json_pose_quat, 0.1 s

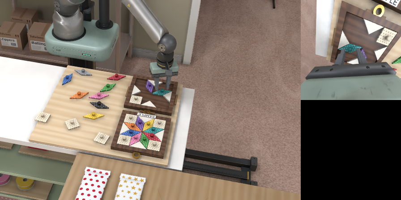R 344 509 64, 1 0 -100, 40 -92 0, 36. Camera 1719 621 1265, -73 -8 -68, -17 98 7
{"arm": {"position": [0.344, 0.509, 0.064], "rotation": [0.001, 0.979, 0.202, 0.004], "gripper": 0.036}}

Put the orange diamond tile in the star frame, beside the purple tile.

{"arm": {"position": [0.350, 0.485, 0.079], "rotation": [0.001, 0.976, 0.219, 0.004]}}
